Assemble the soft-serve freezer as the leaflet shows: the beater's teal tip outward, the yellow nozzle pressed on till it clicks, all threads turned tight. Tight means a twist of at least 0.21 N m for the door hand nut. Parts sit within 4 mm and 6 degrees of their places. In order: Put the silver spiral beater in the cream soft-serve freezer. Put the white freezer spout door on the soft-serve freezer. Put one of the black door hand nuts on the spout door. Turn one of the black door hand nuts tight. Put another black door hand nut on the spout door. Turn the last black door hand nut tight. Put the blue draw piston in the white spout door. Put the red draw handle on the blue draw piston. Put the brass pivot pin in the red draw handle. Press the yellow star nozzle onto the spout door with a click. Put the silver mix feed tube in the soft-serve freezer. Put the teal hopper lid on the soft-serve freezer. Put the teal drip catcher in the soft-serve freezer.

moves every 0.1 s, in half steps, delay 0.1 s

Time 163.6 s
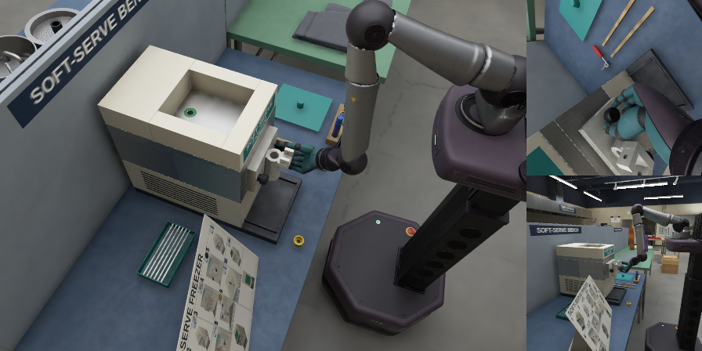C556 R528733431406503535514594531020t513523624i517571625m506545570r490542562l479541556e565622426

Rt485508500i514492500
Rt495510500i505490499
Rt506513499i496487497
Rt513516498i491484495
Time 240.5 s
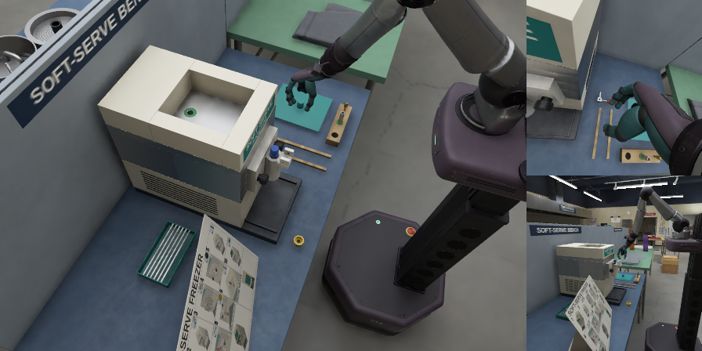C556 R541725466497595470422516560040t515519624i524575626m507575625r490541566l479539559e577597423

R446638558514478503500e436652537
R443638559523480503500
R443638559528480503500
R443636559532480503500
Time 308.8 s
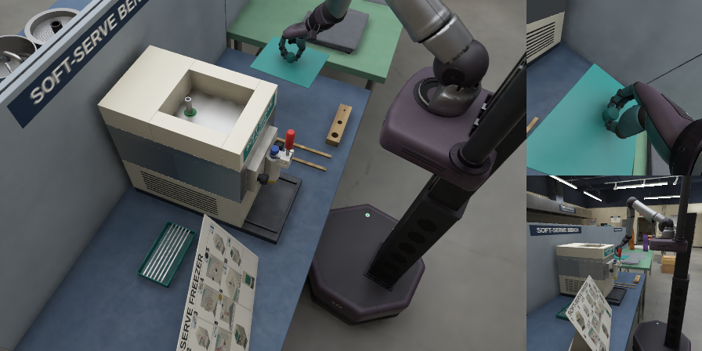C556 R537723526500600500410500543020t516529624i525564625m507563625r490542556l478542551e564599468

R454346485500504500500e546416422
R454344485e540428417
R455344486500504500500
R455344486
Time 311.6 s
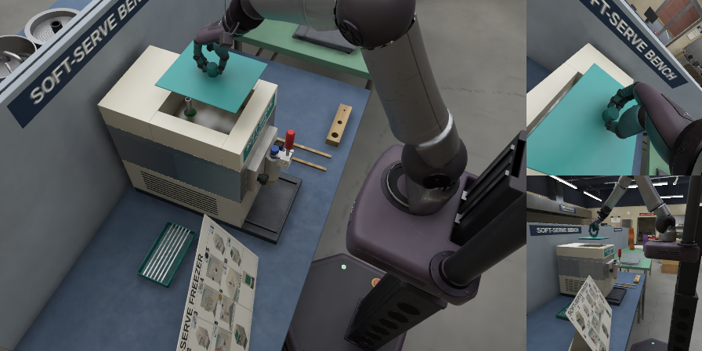C556 R479668441500600500407500538020t516529624i525564625m507563625r490542556l478542551e545575369

B499509502
hold
hold
hold
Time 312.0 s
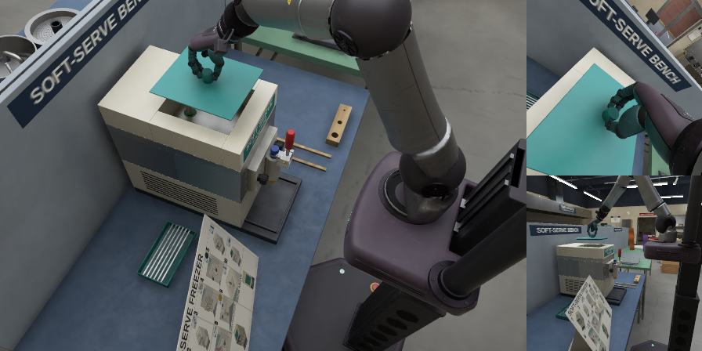C556 R477668438500600500407500537020t516529624i525564625m507563625r490542556l478542551e543575363

hold
hold
hold
hold
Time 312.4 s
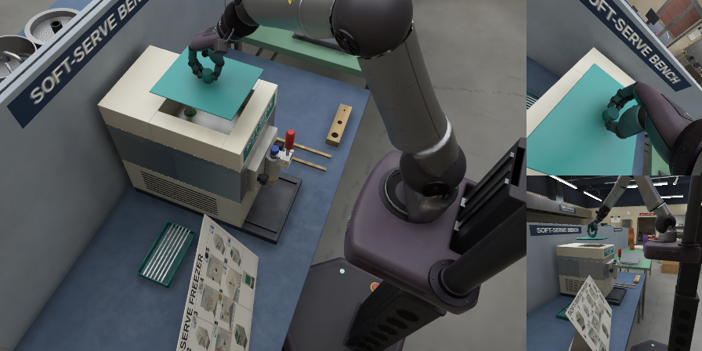C556 R477668438500600500407500537020t516529624i525564625m507563625r490542556l478542551e543575363

R497522492
R493544483
R493544483
hold
R502506496
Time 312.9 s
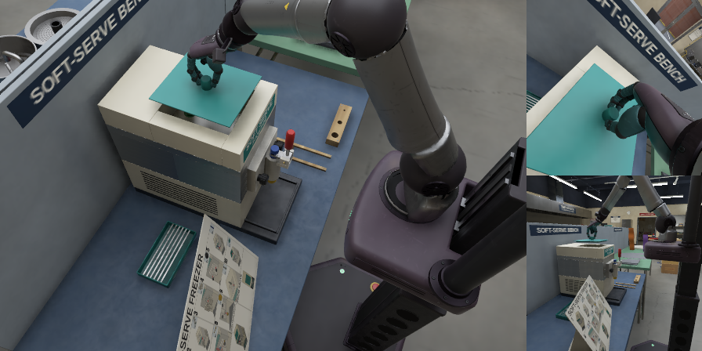C556 R476674436500600500407500537020t516529624i525564625m507563625r490542556l478542551e541576364

hold
hold
hold
R502500501
R502504501499498502500
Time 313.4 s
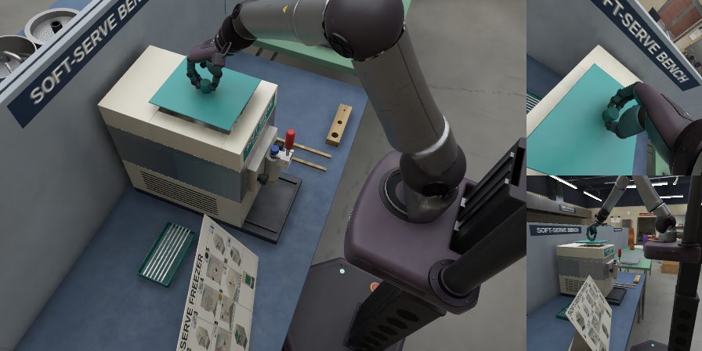C556 R476675435500600500407500537020t516529624i525564625m507563625r490542556l478542551e541576364

R502508501
R504510502
R504510500501498503500
R504510502
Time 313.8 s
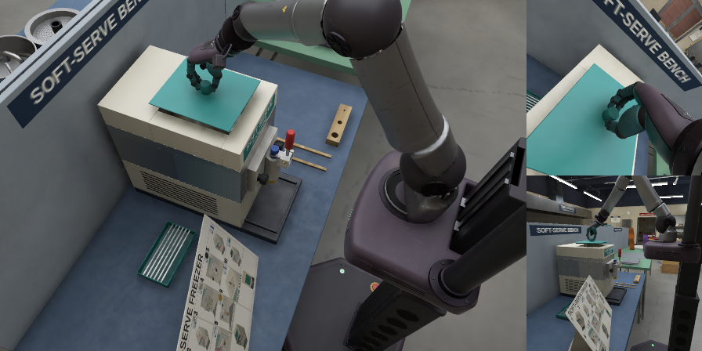C556 R476676435500600500407500537020t516529624i525564625m507563625r490542556l478542551e540577365

R504510502
R502510501500498500500
R503510499
R503510499500498500500
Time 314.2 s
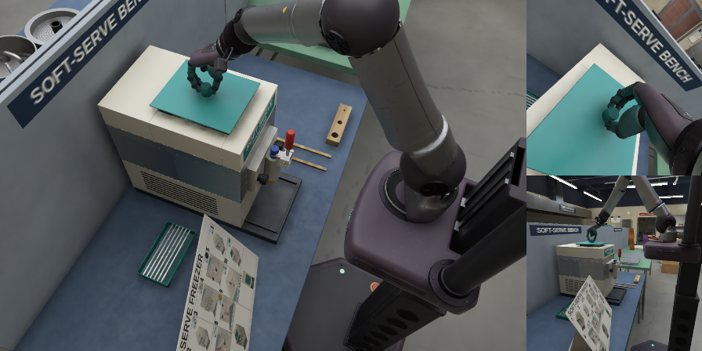C556 R476679436499600500407499536020t516529624i525564625m507563625r490542556l478542551e540577366

R504510500
R504510500
R504510500
R503510499
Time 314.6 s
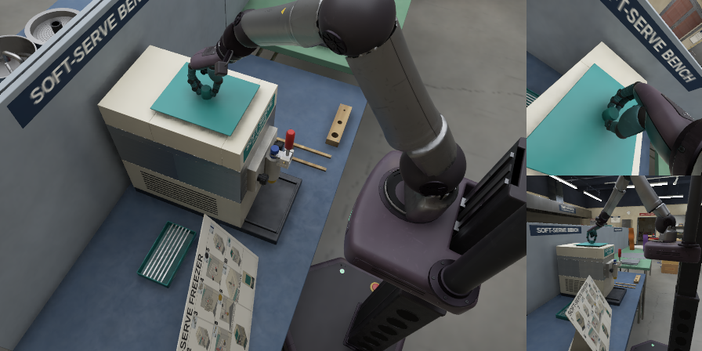C556 R476681436499600500406499535020t516529624i525564625m507563625r490542556l478542551e539578367

R502510501
R502510501
R504508502
hold
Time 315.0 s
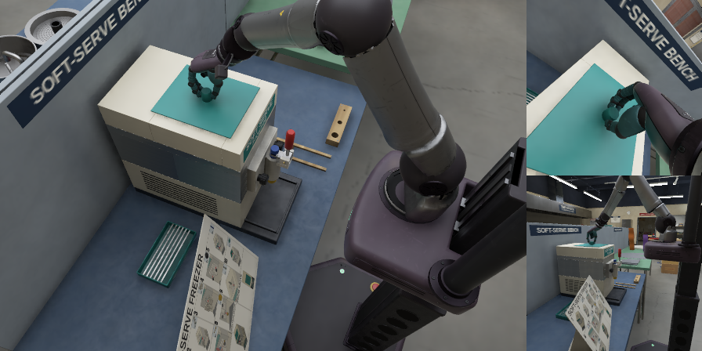C556 R476683436499600500406499535020t516529624i525564625m507563625r490542556l478542551e538579368

hold
hold
R502498501
hold
hold
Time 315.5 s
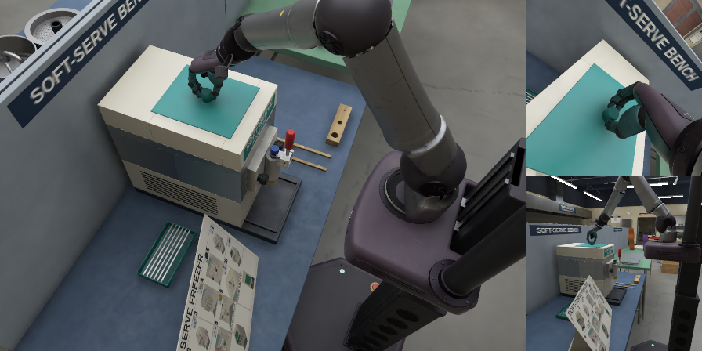C556 R475683436499600500406499535020t516529624i525564625m507562625r490542556l478542551e538579368

R504498500
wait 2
R504500500499500502500t501518494i498491497m499491496
Rt500505499i499497499m500497499
Rt500499500i500501500m500501500
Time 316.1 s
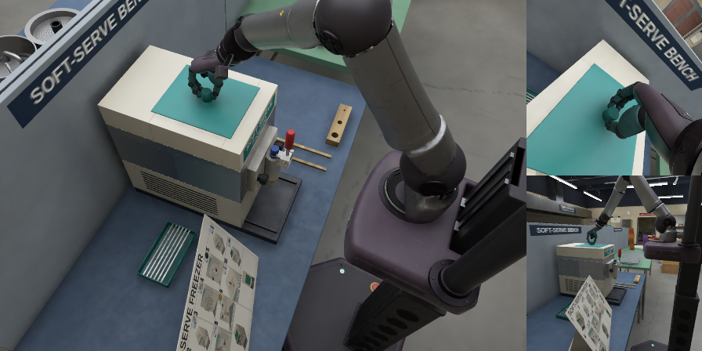C556 R476683436499600500406499535020t516529624i525564625m506563625r490542556l478542551e538579368

Rt500497500i500503500m500503500
Rt500495500i500505500m500506500
Rt500490500i500510500m500512500r500498503l500499501
Rt500493500i499508500m500510500r500498506l501498505
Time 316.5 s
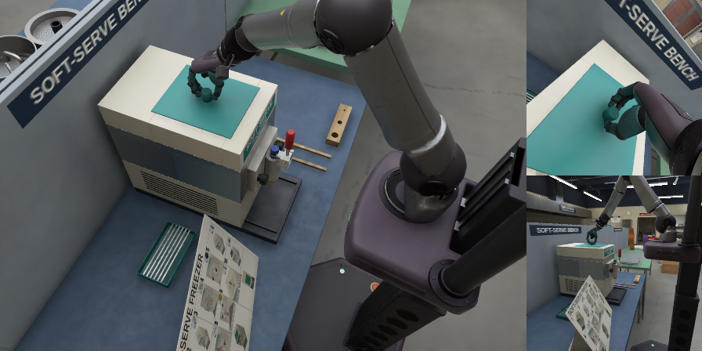C556 R476683436498600500406499535029t515525624i525569625m506568626r490542556l478542551e539579368

R502494501i499504500m500505500r500498505l500498504
R502476501
R503454499i500499500r500500502l501499503
R503440499m500499500l501499503
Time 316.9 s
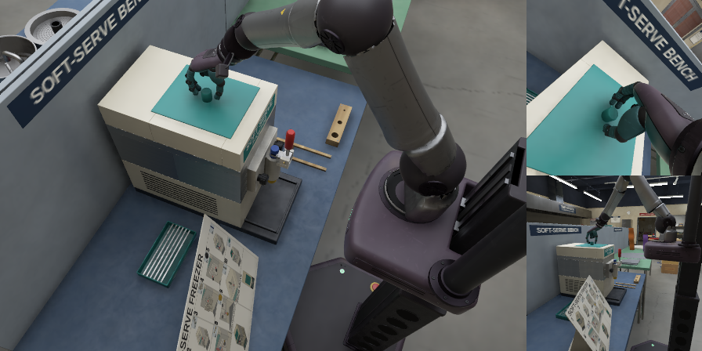C556 R476681436498600500406499535041t515519624i524575625m506575626r490540562l478539555e539578368

R504438500t500501500r500500502
R504454500r500500502l500500502
R502474501r500500502
Rr500500502
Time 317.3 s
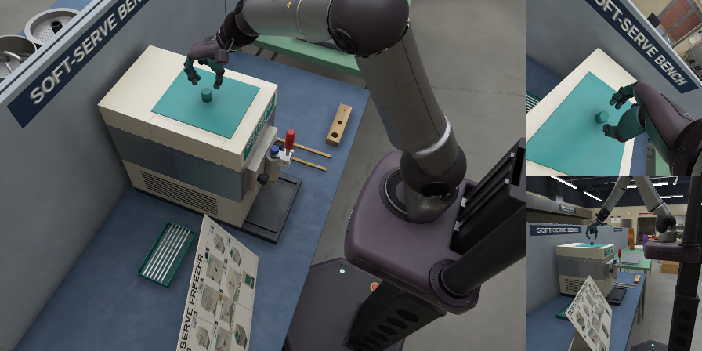C556 R476673436498600500406498535040t515519624i524574625m506574626r490540564l478538558e542576365

hold
hold
R504498500
hold
hold
R504498500
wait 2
R488490501498478504500t500488500i500512500m500512500
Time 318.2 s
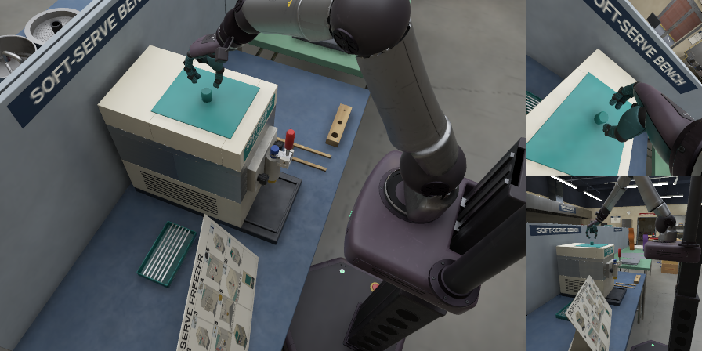C556 R476672436498600500406499535040t515519624i524574625m506574626r490540566l478539559e543575364

R471480499495458506500t500476500i500524500m500524500
R459472502494442508500t500476500i500523500m500524500
R454468502492436507500
R455468500492436507500
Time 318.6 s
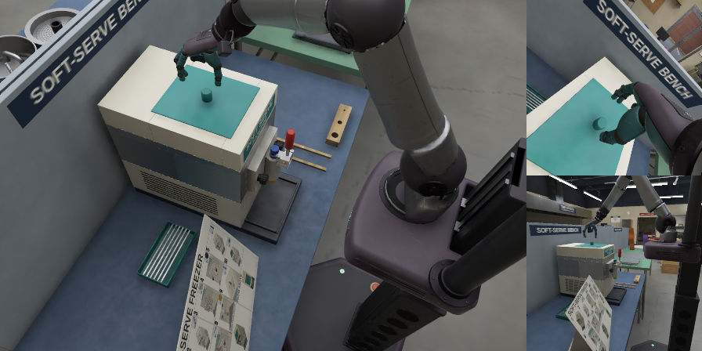C556 R472669435496600497402497517081t515499625i524595626m506595626r490540566l478539559e541577369

R453468499491436509500i500501500
R453468499493436510500
R453468499493436510500
R453468499493436510500
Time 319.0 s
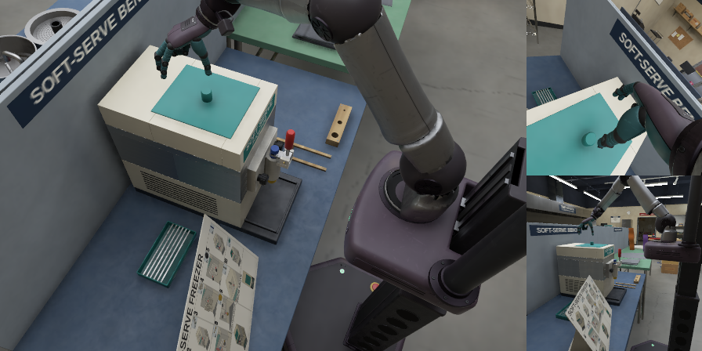C556 R463664435494599491402493480092t515493624i524600626m506600626r490540566l478539559e537583380

R456472498491438509500
R471480499493456505500
hold
R498494499499492502500
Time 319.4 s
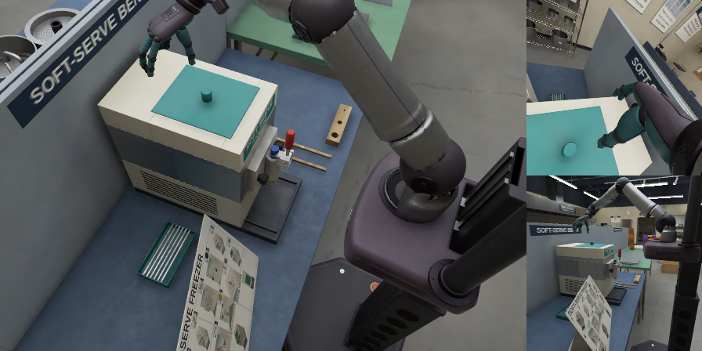C556 R455660434494599485415487449092t515493624i524600626m506600626r490540566l478539559e532593391

hold
hold
hold
hold
hold
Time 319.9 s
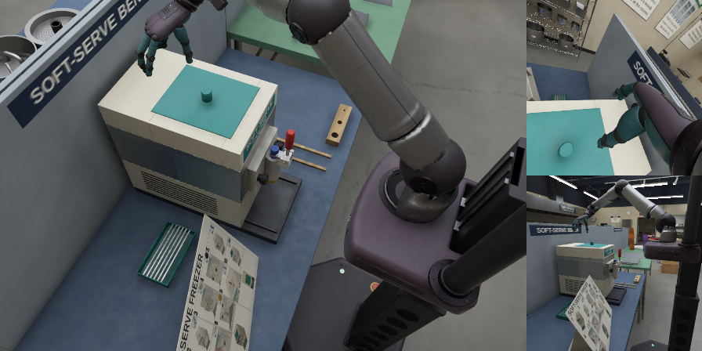C556 R455659434494599485417487446092t515493624i524600626m506600626r490540566l478539559e531594392

R503500499
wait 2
B501501503
B505503512
B510505525
B514508538
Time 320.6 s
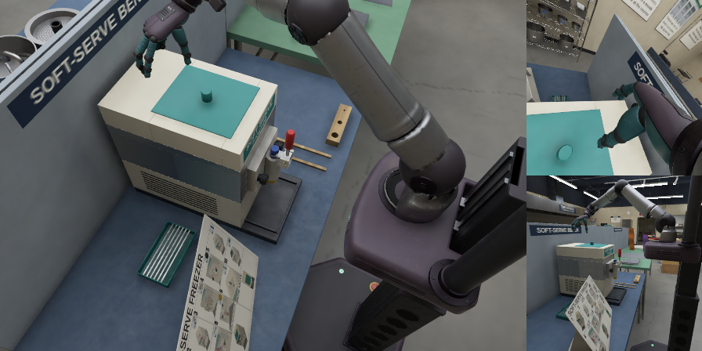C556 R453659432494599485418486445092t515493624i524600626m506600626r490540566l478539559e530594391

B518511549
B522514558
B525515566
B526516571
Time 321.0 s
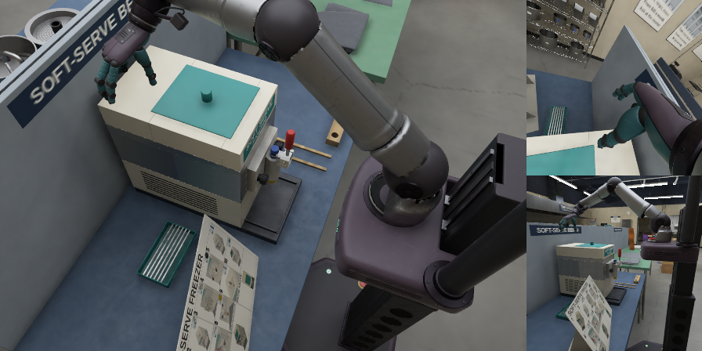C556 R434659409496599484427486433092t515493624i524600626m506600626r490540566l478539559e516594379

B527517575
B528518575
B527517573
B525516569
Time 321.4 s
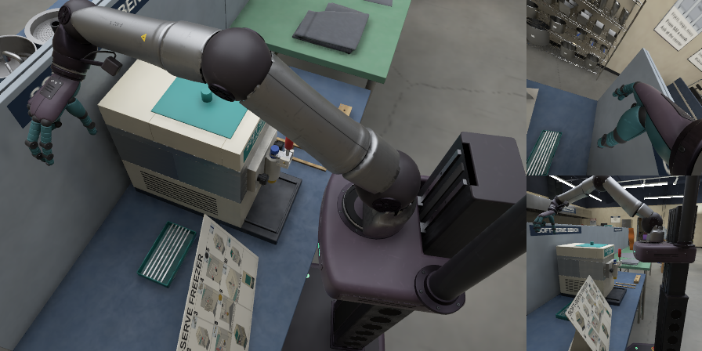C556 R411659368500599483443486419092t515493624i524600626m506600626r490540566l478539559e498594357

B523514563
B520512554
B516510543
B512507531
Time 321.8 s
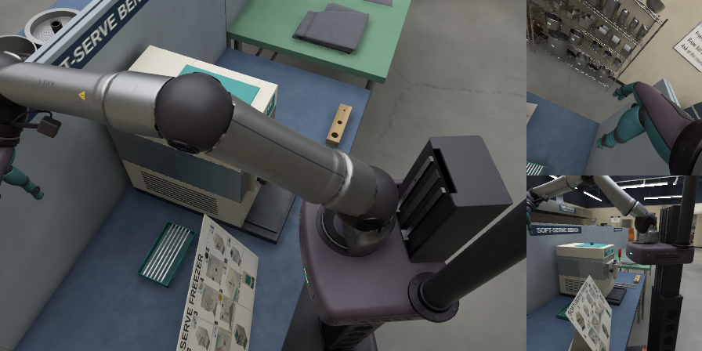C556 R399659329503599484460487409092t515493624i524600626m506600626r490540566l478539559e487594335

B507504519
hold
hold
hold
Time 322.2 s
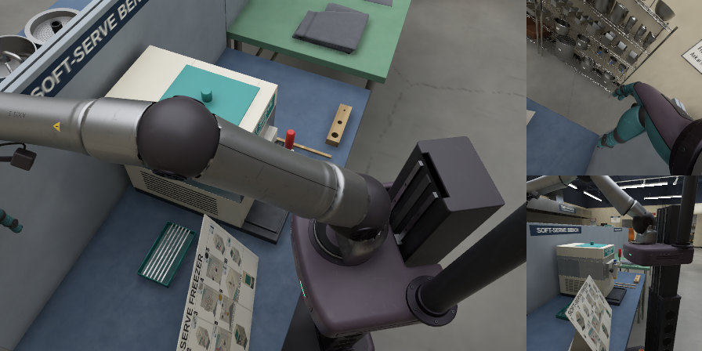C556 R397659315504599484466487407092t515493624i524600626m506600626r490540566l478539559e484594327

hold
hold
hold
hold
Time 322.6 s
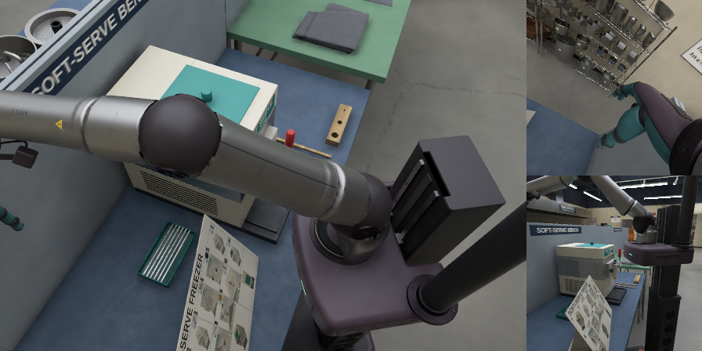C556 R397659316504599484466487407092t515493624i524600626m506600626r490540566l478539559e484594328

hold
R502504501
R502514501e497520501
R502532501e497536501
R504548502e497550501
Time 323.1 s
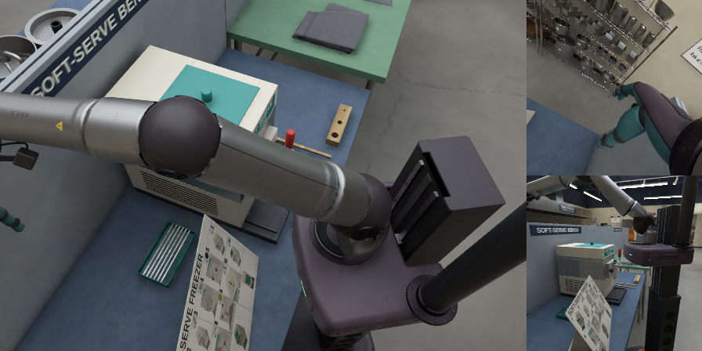C556 R397661316504599484466487407092t515493624i524600626m506600626r490540566l478539559e484595328

R504560502e496558500
R504562502e496560500
R502558501e496560500
R502554501e497558501
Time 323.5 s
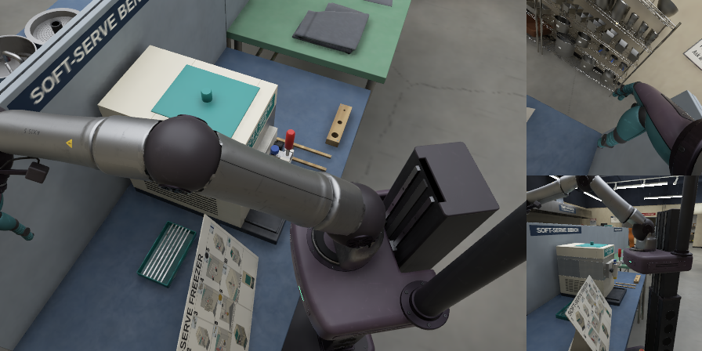C556 R397671316504599484466487407092t515493624i524600626m506600626r490540566l478539559e484603328

R502554501e497558501
R502552501e497556501
R504550502e498554499
R504548502e498554499
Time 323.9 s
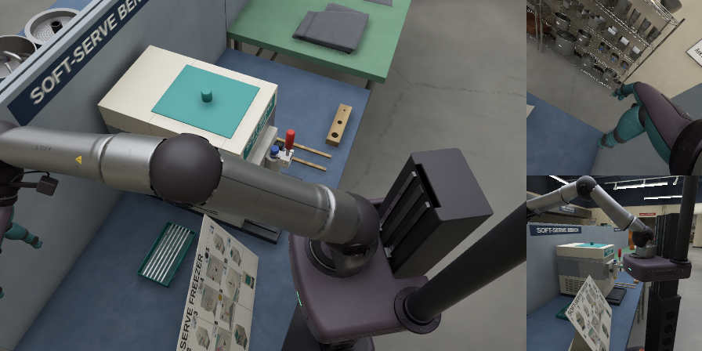C556 R397680316504599484466487407092t515493624i524600626m506600626r490540566l478539559e484612328

R504550500e498556499
R503550499e499556502
R502542501e499554502
R502528501e499542502
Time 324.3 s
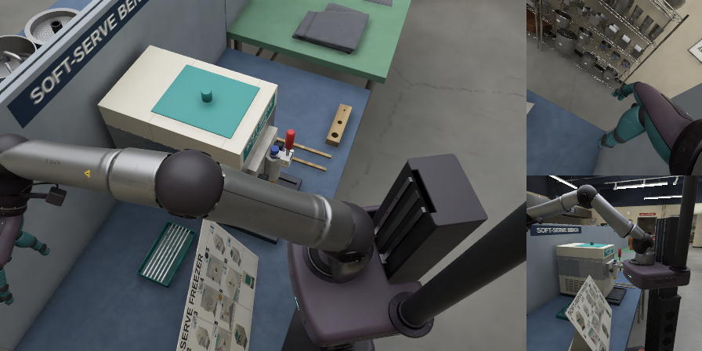C556 R397689316504599484466487407092t515493624i524600626m506600626r490540566l478539559e484621327

hold
hold
hold
hold
R515546510502484496500
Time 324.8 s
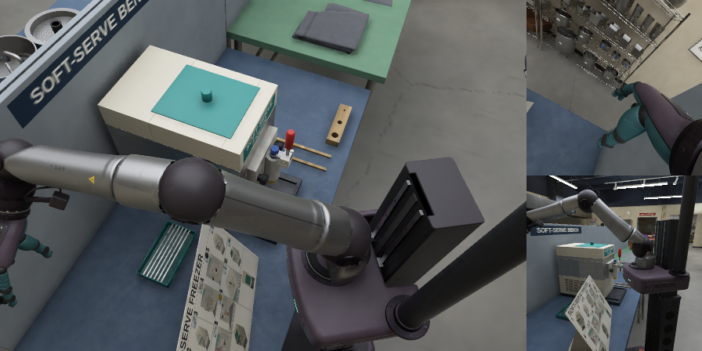C556 R397691316504599484466487407092t515493624i524600626m506600626r490540566l478539559e484626328

R531592518503468495500
R541628525504456493500
R545638527504454493500
R545638525505452491500
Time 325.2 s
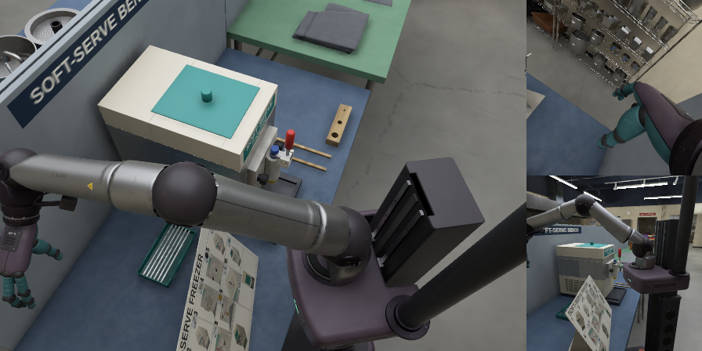C556 R401703318509599487479489403092t515493624i524600626m506600626r490540566l478539559e480631329

R547638526505452491500
R547638526505452491500
R547638526505452491500
R548636529505450491500
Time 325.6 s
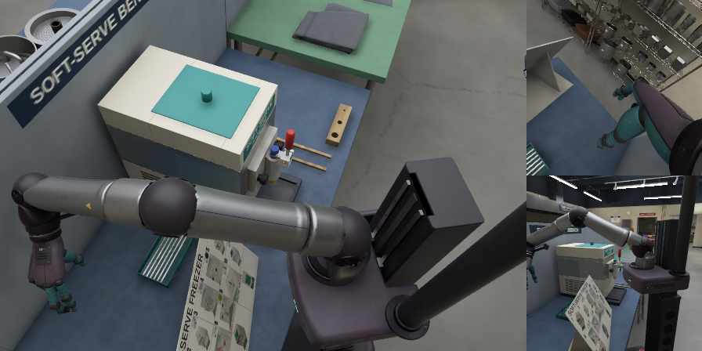C556 R408726323516598493506492401092t515493624i524600626m506600626r490540566l478539559e472645330

R549630536505450491500
R551620550505448489500e474602516
R554608566507446490500
R556596584508442488500
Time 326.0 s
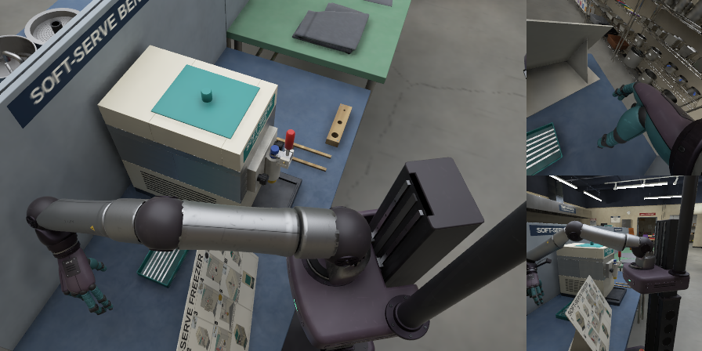C556 R416748329523597501534493406092t515493624i524600626m506600626r490540566l478539559e467661331

R559584597509440487500
R560576607511438488500
R561572609511438488500
R560572611512438486500
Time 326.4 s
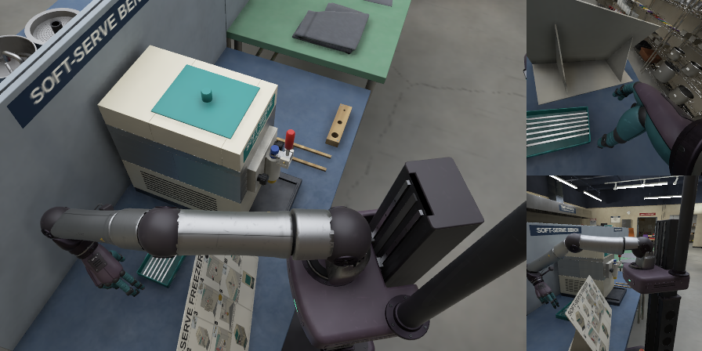C556 R426764345526595514563494422092t515493624i524600626m506600626r490540566l478539559e465675333

R561570609512438486500
R555564600511444488500e503562477
R547552584509452491500e504554466
R532532557505468494500e504544471
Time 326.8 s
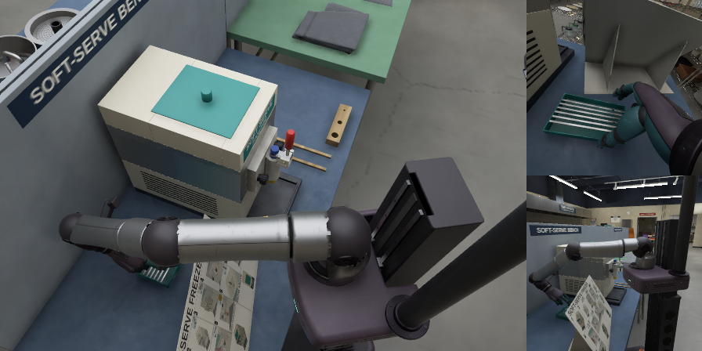C556 R435775363526592529585492448092t515493624i524600626m506600626r490540566l478539559e465685332

R517514529e505522480
Re501512494
hold
hold
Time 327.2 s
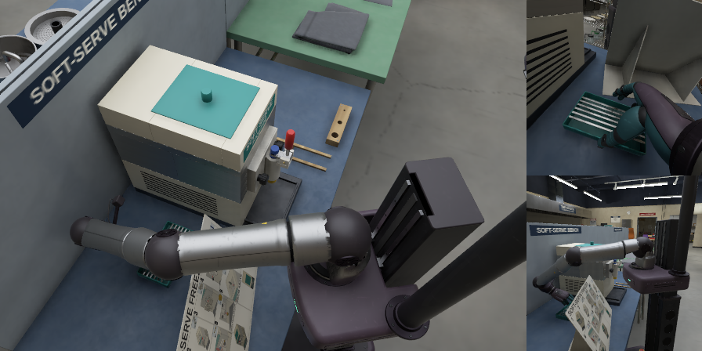C556 R439780371524591534591491460092t515493624i524600626m506600626r490540566l478539559e466690328

hold
R500516500502500501500
R500532500502502501500
R500542500
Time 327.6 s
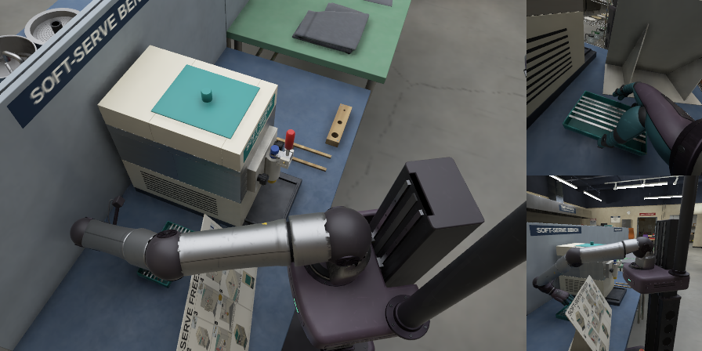C556 R439781371524591535591491460092t515493624i524600626m506600626r490540566l478539559e466690328

R502542501
R502540501
R502536501
R502524501
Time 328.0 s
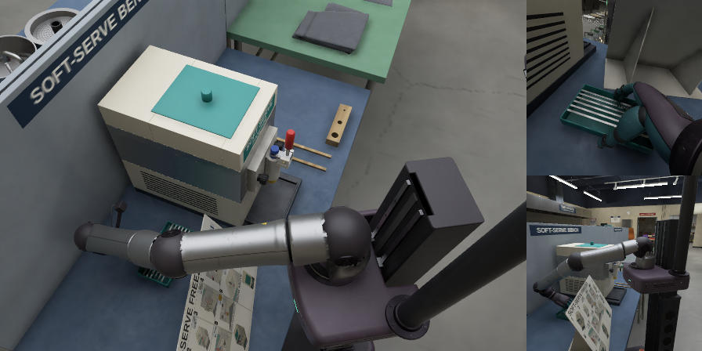C556 R439788371524590535591491459092t515493624i524600626m506600626r490540566l478539559e467697331

Rt500505500i500496500m500496500
R503506499
Rt500505500i500501500m500496500
Rt500504500m500501500
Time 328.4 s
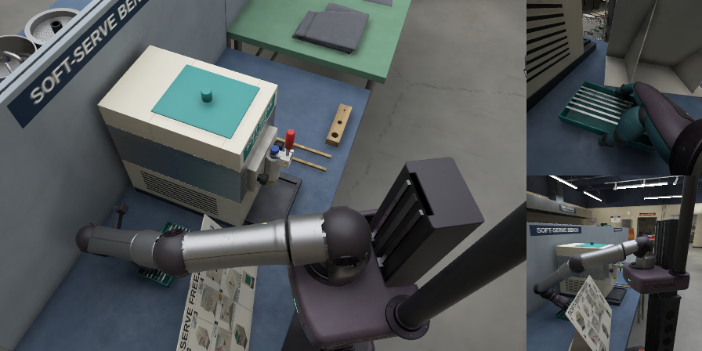C556 R439790371525590535591491459085t515498624i524598625m507598625r490540566l478539559e467700333

Rt499505500
R502502501t499505500
Rt500501500m499499500
Rt500508501i499495501m499494500r500500499
Rt501517500i499490502m499489500r500500497l501501498
Rt501524499i499487502m499487500
Rr500500497l501501497
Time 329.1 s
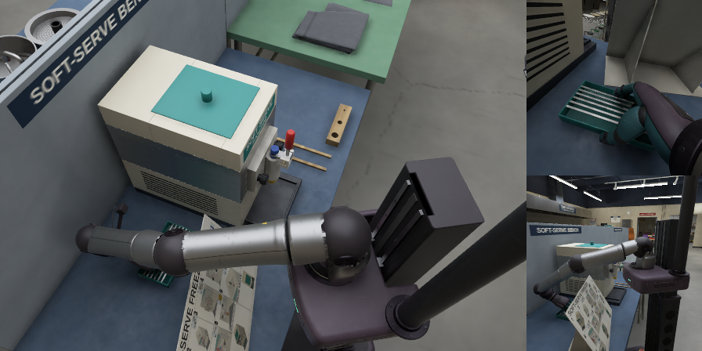C556 R439791371525590535591491459081t515503625i524599626m507597625r490540565l479539559e467701333

Rt501524499i499487502m500488500r500500497
Rl500500498
R503486499r500500497l500500498
R503460499l500500498
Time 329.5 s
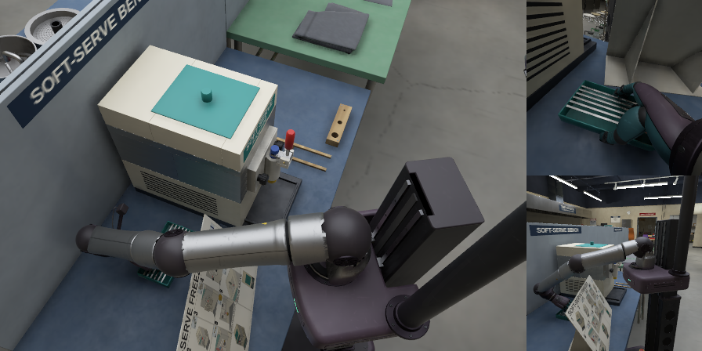C556 R439791371524590535591491459079t515504625i524599626m506596625r490540561l479540555e467700333

R502430496499506502500r500501497l500501498
R502406492499516506500
R504390484497530510500r500501498l500501498e490392479
R504380475496544512500
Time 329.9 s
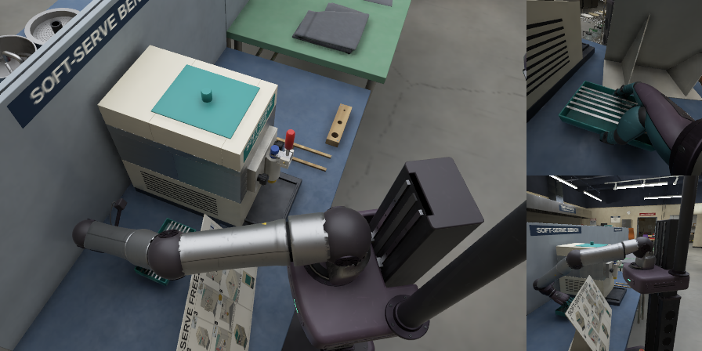C556 R439782370524591534590493457079t515503625i524598626m506596626r490541558l478541553e466692329

R505374469495554515500
R505372464495560515500i499488501r500501499l500501499
R505372464495562515500
R506372465495562513500
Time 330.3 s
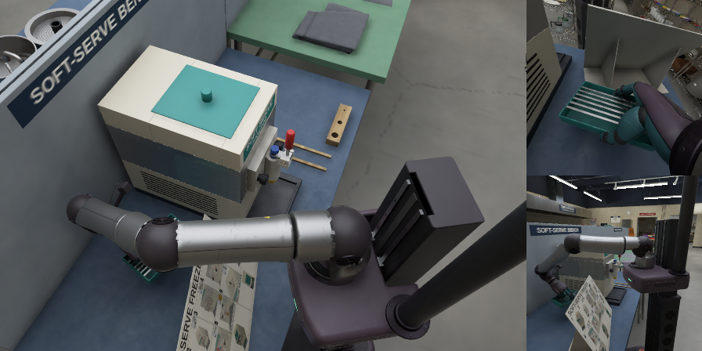C556 R439762365524594525575498434079t515503625i524598626m506596626r490541557l478541552e466671326

R506374467496562512500r500501499
R506376467499562511500e537388498
R504378466500562509500
R504378466499564506500
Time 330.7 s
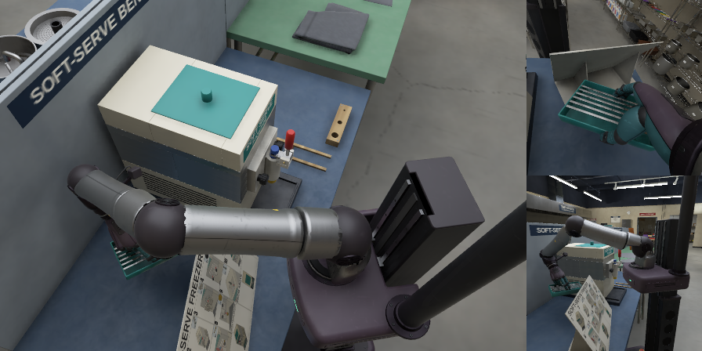C556 R440742359524596515547502412079t515503625i524598625m506595626r490542556l478542551e470651325

R506380467500564504500
R506382467500564504500
R506382467501564503500
R506382467499564502500
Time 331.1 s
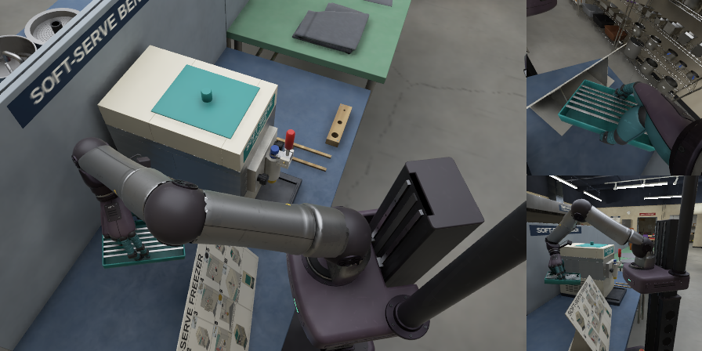C556 R440722353524597506511504401079t515503625i524598625m506595626r490543556l478542551e479634323

R505402473499552502500
R504438484499532502500
R502472492500514500500
hold
